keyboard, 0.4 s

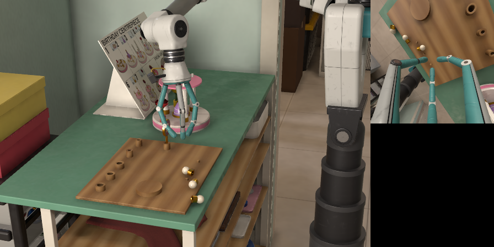R -25 712 1574, 7 97 -22, -16 23 96, 29, tips 0 -21 200, 18 10 199, -18 11 199. Camera 813, -1 40 92, 100 2 0

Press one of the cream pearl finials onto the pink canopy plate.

> d3 f26 s33 i1 e7 l4 x1
